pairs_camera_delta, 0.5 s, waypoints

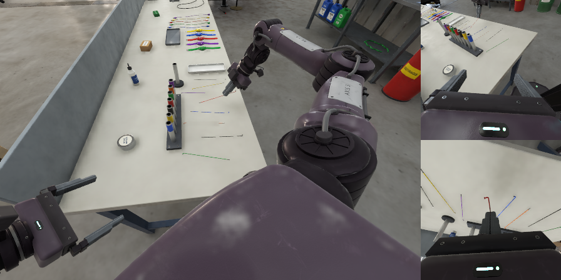R 72 -219 748, -51 53 68, 35 85 -40, 1. L -247 138 372, 50 -20 84, 68 70 -23, 110. Camera 550, 0 -59 -81

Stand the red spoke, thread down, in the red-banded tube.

R: position x=-48 y=-22 z=-79 rotation rx=+23.1 ry=-8.7 rz=-21.0 grip=-1 | L: position x=+0 y=+0 z=+0 rotation rx=+0.1 ry=+0.0 rz=+0.0
